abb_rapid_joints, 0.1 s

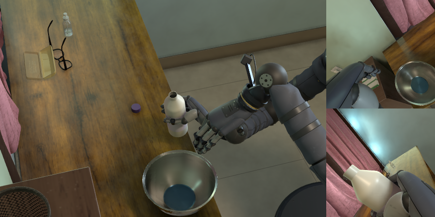R joints 32 13 -32 106 -56 -88 133, 642 -246 167, 98 -15 -14, -12 -98 18, 28, tips 15 20 122, 20 66 124, 4 59 125, -12 65 121, -28 85 110. L joints 113 16 -73 78 74 -100 58, 580 32 353, 0 0 -100, -100 0 0, 96, tips 15 12 123, 21 -106 124, 4 -106 125, -13 -107 122, -28 -104 102. Torso joints 518. Camera 942 828 1419, -18 -65 -74, -96 27 -1
T_ROB_R: MoveAbsJ [32.1,13.2,-32.1,105.6,-55.7,-87.8,132.9], vmax, fine, tool0;
T_ROB_R: g_MoveTo 27.9;
T_ROB_R: Set_thumb [15.2,19.8,122.4];
T_ROB_R: Set_index [20.4,66.2,124.3];
T_ROB_R: Set_middle [4.3,59.2,124.8];
T_ROB_R: Set_ring [-12.3,64.9,121.0];
T_ROB_R: Set_little [-27.8,85.4,109.7];
T_ROB_L: MoveAbsJ [113.4,16.0,-72.5,77.8,74.1,-100.2,58.4], vmax, fine, tool0;
T_ROB_L: g_MoveTo 96.0;
T_ROB_L: Set_thumb [15.1,12.0,123.1];
T_ROB_L: Set_index [21.1,-105.7,124.2];
T_ROB_L: Set_middle [4.0,-106.2,125.3];
T_ROB_L: Set_ring [-12.5,-106.9,121.6];
T_ROB_L: Set_little [-28.1,-104.4,102.2];
Set_torso [518.2];

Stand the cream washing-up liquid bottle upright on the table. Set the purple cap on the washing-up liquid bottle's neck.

T_ROB_R: MoveAbsJ [29.5,12.9,-27.8,103.7,-56.4,-82.7,142.7], vmax, fine, tool0;
T_ROB_R: g_MoveTo 13.0;
T_ROB_R: Set_thumb [18.2,53.4,113.5];
T_ROB_R: Set_index [20.0,45.4,118.3];
T_ROB_R: Set_middle [4.7,49.8,120.9];
T_ROB_R: Set_ring [-11.9,61.1,119.9];
T_ROB_R: Set_little [-27.4,85.6,109.6];
T_ROB_L: MoveAbsJ [113.4,16.1,-72.5,78.0,74.1,-100.2,58.5], vmax, fine, tool0;
